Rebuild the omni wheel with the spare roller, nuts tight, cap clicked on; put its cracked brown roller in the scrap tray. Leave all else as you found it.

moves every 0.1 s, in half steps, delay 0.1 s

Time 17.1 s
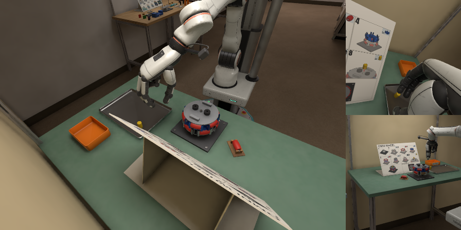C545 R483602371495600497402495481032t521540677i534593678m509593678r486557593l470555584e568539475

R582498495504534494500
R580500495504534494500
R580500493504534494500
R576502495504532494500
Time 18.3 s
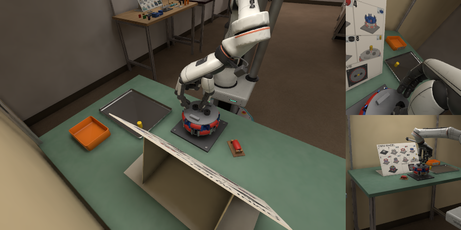C545 R513606368500600500403500524032t521540677i534593678m509593678r486557593l470555584e571541466

R500504512
R498510524
R491516532
R485518532
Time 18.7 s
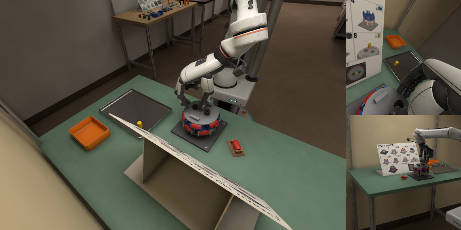C545 R512608371500600500403500524032t521540677i534593678m509593678r486557593l470555584e572540468

R478512530
R470510526t499505499
R464504511t500509499
R464500493t503512498
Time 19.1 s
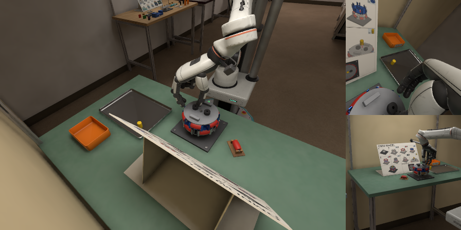C545 R507610377501600500403501524040t515532677i534593678m509593678r486557593l470555584e571539472

R472498476t507513498
R487500468t509509499
R507498466t511503500
R524498472t506499501
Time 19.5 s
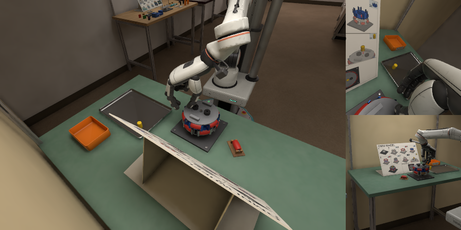C545 R504610371501600500403500524025t523547675i534593678m509593678r486557593l470555584e569541466

R532488483t502497501
R532480493t498495501
R530482508t497495501
R524494526t496496500
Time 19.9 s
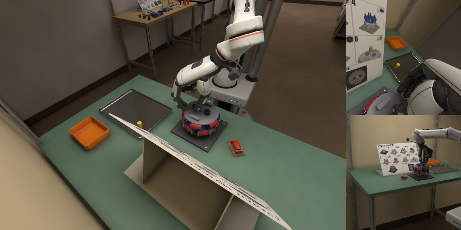C545 R511608369500600500403500524030t524542676i534593678m509593678r486557593l470555584e571541466

R507508534t498498500
R489516534t498499500
R478514530
R468510523
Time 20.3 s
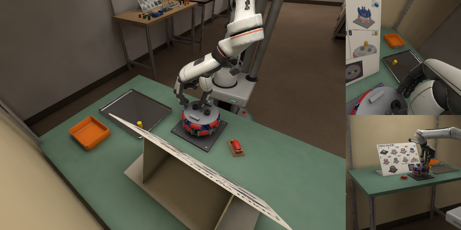C545 R510610375500600499403501524039t521533677i534593678m509593678r486557593l470555584e572539472

R462504509t500509499
R462500493t503512499
R472498478t508513499
R487498468t509509499
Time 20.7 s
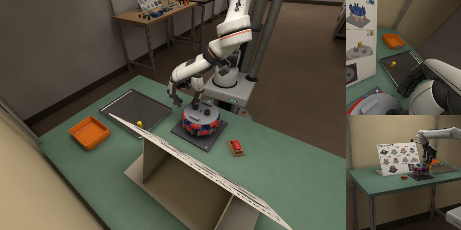C545 R504610375501600500403501524029t514543676i534593678m509593678r486557593l470555584e570540470

R507498466t512503500
R522498472t506499500
R530488482t502496501
R532480493t498495501
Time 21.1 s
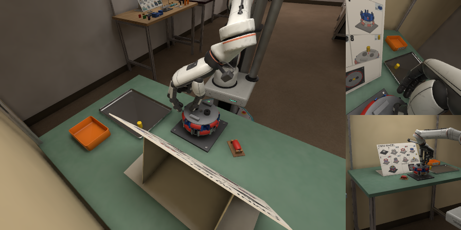C545 R507609368500600500403500524026t526545676i534593678m509593678r486557593l470555584e570542465

R530484508t496495501
R524496524
R507508534t498498500
R489516534
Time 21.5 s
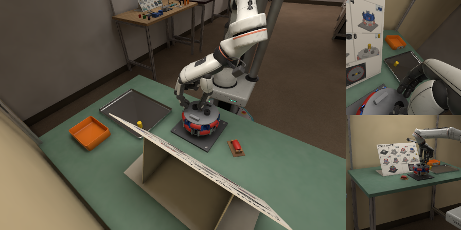C545 R512608372500600500403500524033t523539677i534593678m509593678r486557593l470555584e572540470

R475514532
R468512525t497504499
R462508511t499509499
R462504493t503511499
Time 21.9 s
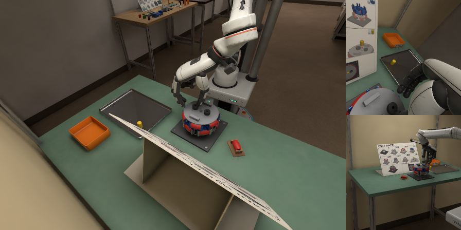C545 R507610377501600500403501524039t515533677i534593678m509593678r486557593l470555584e571539472

R472500478t507512499
R489500468t509508499
R507498466t511503500
R522498472t506498501
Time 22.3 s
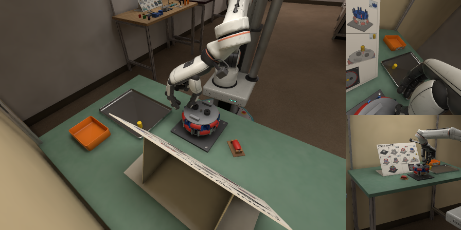C545 R504610371501600500403500524024t523548675i534593678m509593678r486557593l470555584e569541467

R530490480t502495501
R534480493t499494501
R532484511t497494501
R524494526t497497500
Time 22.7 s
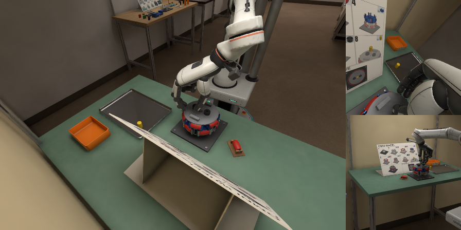C545 R511608369500600500403500524030t524541676i534593678m509593678r486557593l470555584e571541466

R505508532t497498500
R487516534
R475514532t498501500
R470508524
